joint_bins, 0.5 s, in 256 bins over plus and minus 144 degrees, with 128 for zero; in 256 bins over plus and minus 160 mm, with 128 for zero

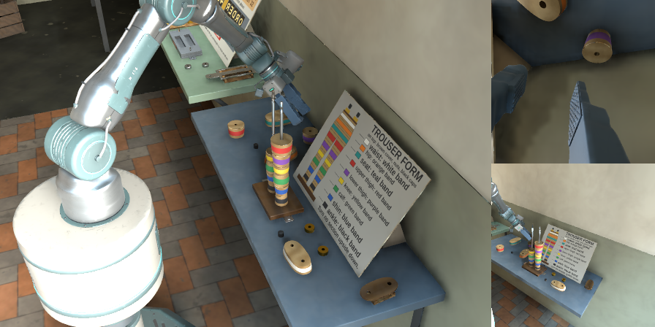R joints -26 45 90 -61 46 114, 703 150 128, 49 -46 -74, 68 73 0, 55. Torso joints 109. Base. Camera -8 -1138 1041, 29 74 -60, 92 -39 -4

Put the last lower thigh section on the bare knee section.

128 135 123 122 122 127 157 128 128 128 128
